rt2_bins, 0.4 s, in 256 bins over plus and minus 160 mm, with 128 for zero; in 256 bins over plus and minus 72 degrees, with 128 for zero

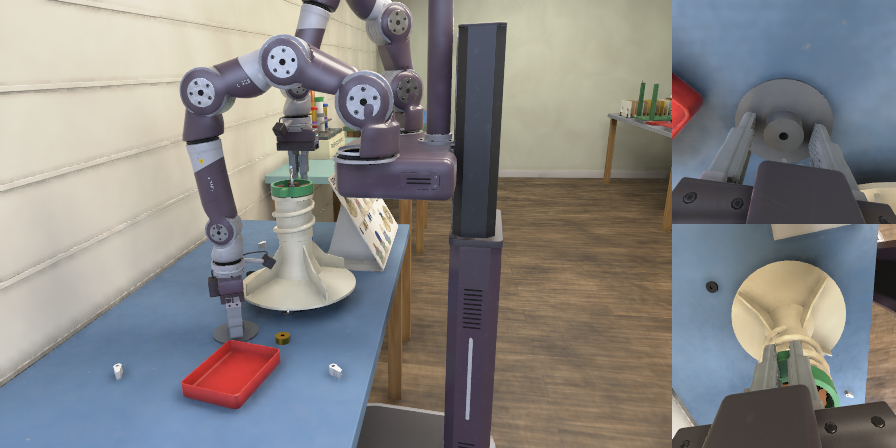R 281 -27 291, 1 1 -100, -100 -7 -1, 13. L 348 245 21, -1 0 -100, 50 -87 0, 56. Base. Camera -159 1135 548, 28 -92 -29, -96 -28 -4

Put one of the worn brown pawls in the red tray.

0 129 124 167 128 128 129 255 124 125 166 128 128 122 102 128 128 128
